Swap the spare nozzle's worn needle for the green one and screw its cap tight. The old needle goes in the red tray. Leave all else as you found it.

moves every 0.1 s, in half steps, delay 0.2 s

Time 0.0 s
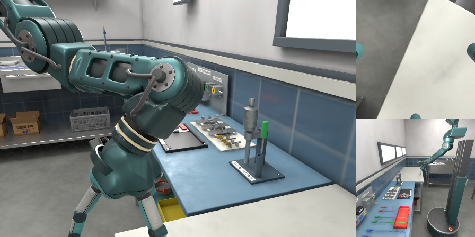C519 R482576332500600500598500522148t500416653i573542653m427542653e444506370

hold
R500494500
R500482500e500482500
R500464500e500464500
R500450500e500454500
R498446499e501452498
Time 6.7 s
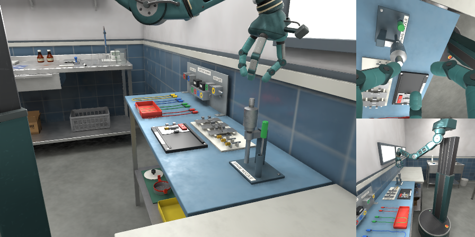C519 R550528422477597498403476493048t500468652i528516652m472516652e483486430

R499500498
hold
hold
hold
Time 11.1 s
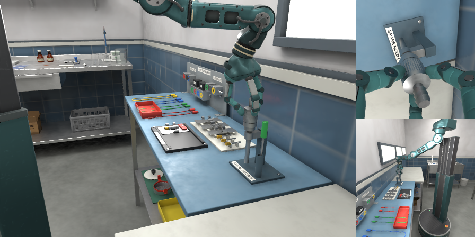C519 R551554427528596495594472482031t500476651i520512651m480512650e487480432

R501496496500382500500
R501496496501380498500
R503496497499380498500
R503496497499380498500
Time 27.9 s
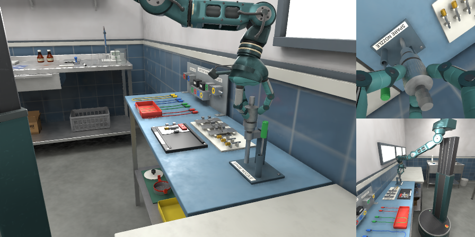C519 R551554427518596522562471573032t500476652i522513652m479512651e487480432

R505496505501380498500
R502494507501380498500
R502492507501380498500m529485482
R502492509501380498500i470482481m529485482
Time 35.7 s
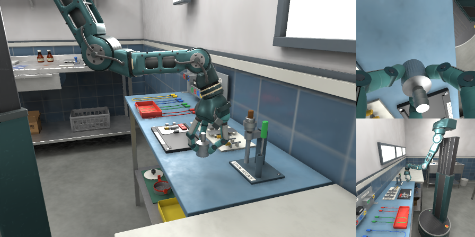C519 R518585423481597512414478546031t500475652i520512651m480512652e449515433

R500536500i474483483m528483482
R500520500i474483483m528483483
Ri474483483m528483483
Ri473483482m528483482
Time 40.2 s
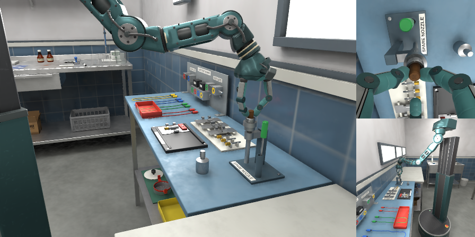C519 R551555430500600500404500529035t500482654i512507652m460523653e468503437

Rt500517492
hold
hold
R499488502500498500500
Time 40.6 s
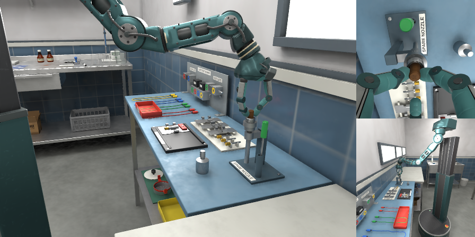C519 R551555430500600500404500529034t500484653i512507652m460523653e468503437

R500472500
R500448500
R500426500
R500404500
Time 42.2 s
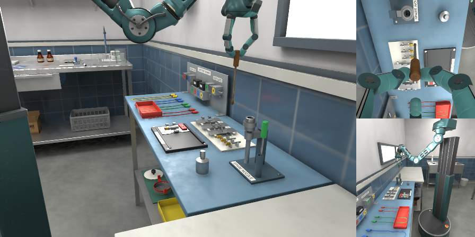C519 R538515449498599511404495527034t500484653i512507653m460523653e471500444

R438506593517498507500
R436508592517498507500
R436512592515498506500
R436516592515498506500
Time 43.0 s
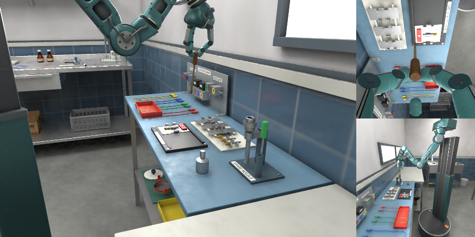C519 R513519486490595530404483522034t500484653i512507653m460523653e458508456

R438532591517500505500
R439532589515498504500
R439532589515498504500
R439532589515498504500
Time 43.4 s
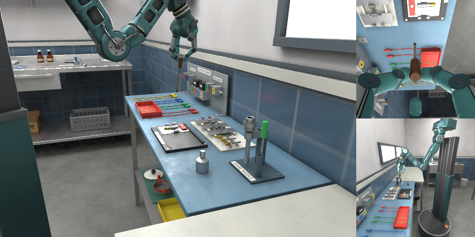C519 R500525506488591540404478520034t500484653i512507653m460523653e448512460

R439532589515498504500
R439534589515498504500
R439534589515498504500
R439532589515500504500
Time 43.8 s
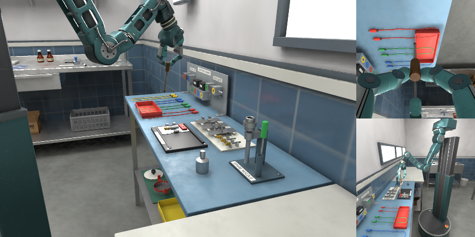C519 R487532525484586549405473516034t500484653i512507653m460523653e439515462

R441532590515500504500
R442540586515498504500
R448550577514498504500
R463562554510500503500
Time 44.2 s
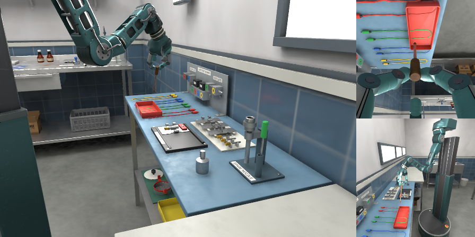C519 R473540547481579559406469511034t500484653i512507653m460523653e432516466

R479568532506500500500
R491556510
R498536501
R501516498
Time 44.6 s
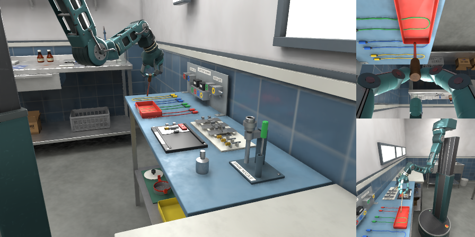C519 R466551557480575563406467509034t500484653i512507653m460523653e429517466

hold
hold
R502500501
hold
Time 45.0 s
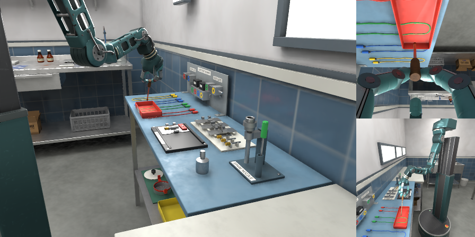C519 R465556557480575564406467509034t500484653i512507653m460523653e428517465

R500500500
R499506502501502502500
R498514506503502503500
R498528514508504502500
R496540522512506503500
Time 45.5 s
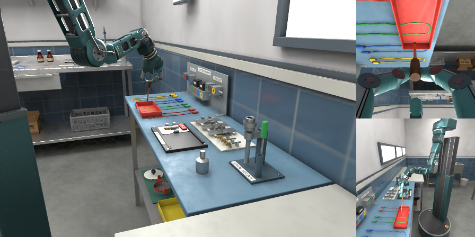C519 R465557557480574564406466509034t500484653i512507653m460523653e428517465

R493550525514506504500
R495554526514506504500
R498552516504506501500
R501548502494504498500
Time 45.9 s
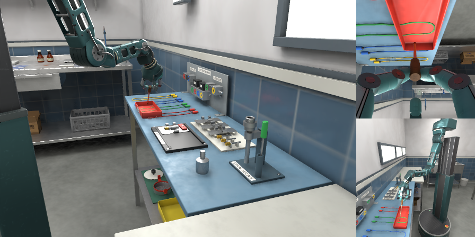C519 R464565562480568571407463510034t500484653i512507653m460523653e428517465

R503544488483502495500
R505544481475500493500
R505546481471500492500
R504548485469500492500
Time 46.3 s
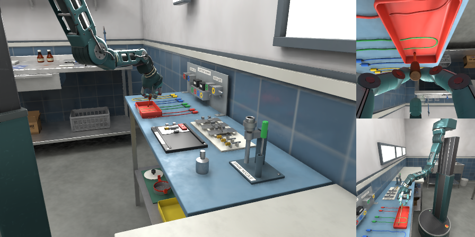C519 R465576562483573567407465514034t500485653i512507653m460523653e429516468

R504550486467500491500
R503548490467500491500
R502544494471500492500
R501538498475500493500
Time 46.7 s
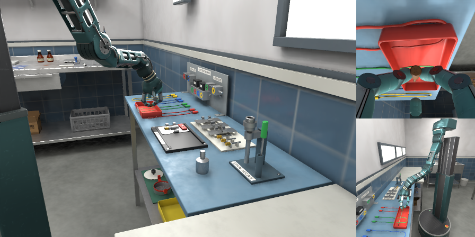C519 R466588558488588546405476521028t500490651i509505651m460523653e431511478

R501528498481500495500t500493504
R501518498488500497500
hold
R498504499498500499500
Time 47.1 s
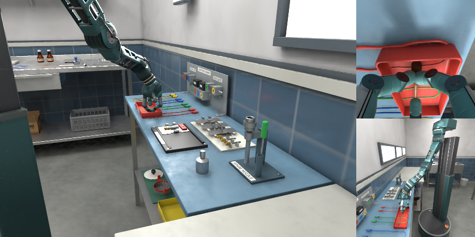C519 R466593557491593534405482524024t500489651i504502648m460523653e433505487

hold
Rt500500499
R501500498
Rt500491500i513508506
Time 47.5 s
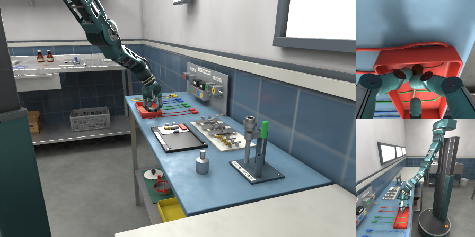C519 R466594557492594533404483524024t500486653i499499645m460523653e434502490

Rt500491500i513507505
Ri513507505
Ri514508505
Ri516509506
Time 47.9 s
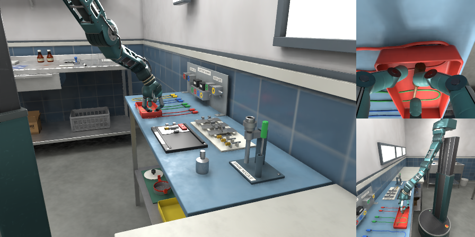C519 R466594557492594533404483524034t500477653i506504647m460523653e433503490

Ri518510507
Ri518511507
Ri519511507
hold
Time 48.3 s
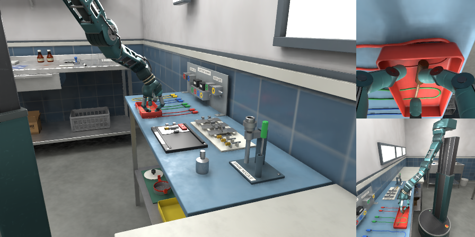C519 R466593558492594534404483524039t500477653i512507649m460523653e434503490

Ri519511506
Ri519511506
hold
Ri519511506
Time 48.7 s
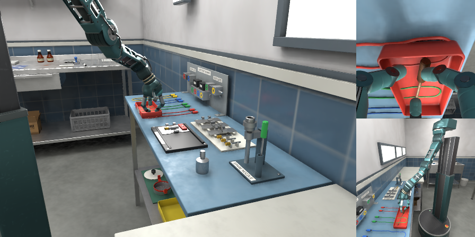C519 R467593558492594534404483524042t500477653i516509650m460523653e434503490

hold
Ri519511505
hold
hold
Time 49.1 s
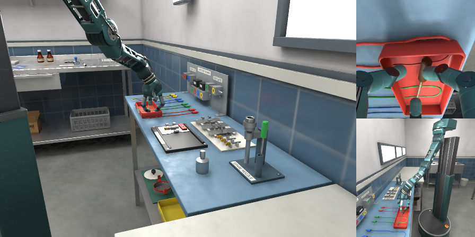C519 R467592558492594534404483524043t500477653i518510650m460523653e434502490

Ri516509505
Rt500499500i503502503m502499500
R494506490i502501503m507496500
R496492491m511494500
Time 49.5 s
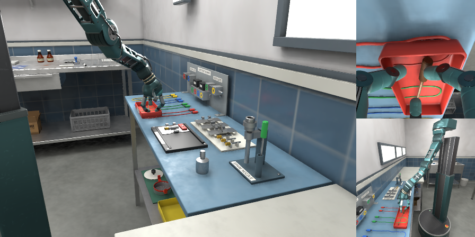C519 R467593558492594534404483524044t500476653i518510649m460523653e434502490

R497462495i505503503m511494500
R501436496m511494500
R509418484500502500500t500501499i499500500m502499499
R522412464498502499500t500506497i493496497m506497497
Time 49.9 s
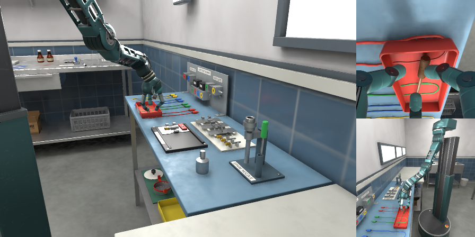C519 R466586557492594533404483524037t500476653i520512652m472516653e431508484

R536422441496502501500t500499500i501500500m504498500
R549438426494504500500t500498501m502499501
R553448419494504500500m502499502
R553448417494504500500t500502499i498499499m502499499
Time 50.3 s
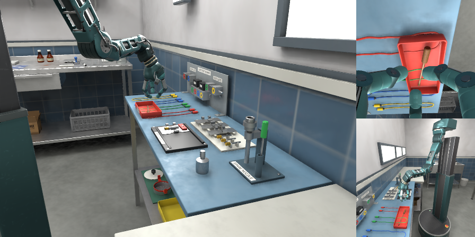C519 R473570546493595531405484527032t500476652i519511651m477513652e431513474

R553446417494504500500t500499500i501500501m502499500
R553448417494504500500
R553448417494504500500t500499501
R553450417492504500500
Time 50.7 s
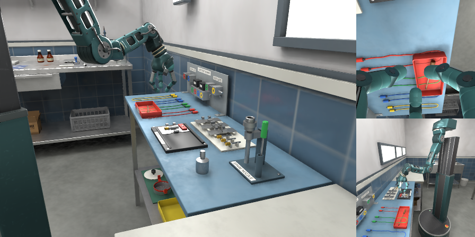C519 R484559529493596528406485530032t500476652i520512652m478512652e433515466

R555454418492504498500
R556460414492504498500
R557468412494504500500
R559474410494504500500
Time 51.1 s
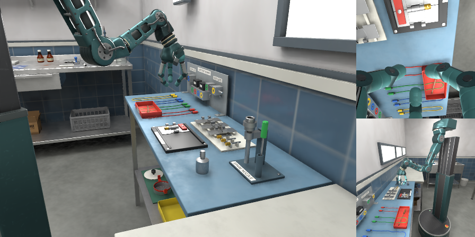C519 R495549511495597523407487533032t500476653i521512653m479512653e438516461

R560484408492504498500
R560492406492504498500
R560498406492504500500
R560502408492506500500
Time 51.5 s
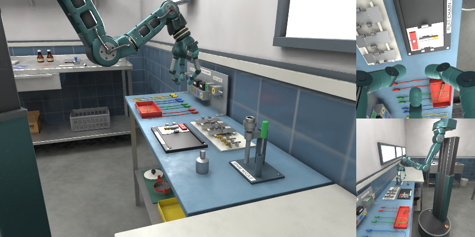C519 R508545491496598519408489537032t500476653i521512653m479512653e443515456

R560502406492506498500
R560502406492504498500
R558502408492504498500
R558502408492504498500
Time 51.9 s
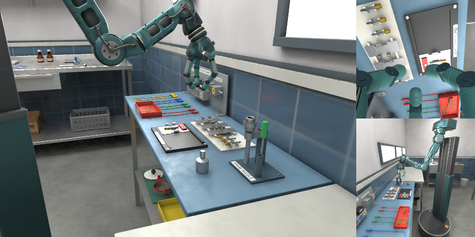C519 R519545474496599515409491540032t500476653i521512653m479512653e448514452

R560502406492506498500
R560502406494506498500
R560502406494504498500
R560502406493504496500
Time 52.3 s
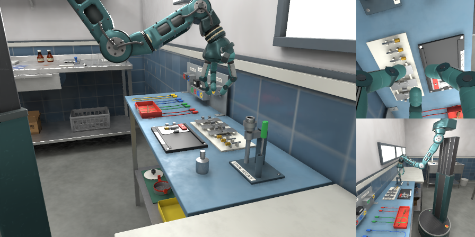C519 R533546452497599510410493544032t500476653i521512653m479512653e457510445

R560502406493504496500
R558502408492506498500
R558500408492506498500
R557502410492504498500
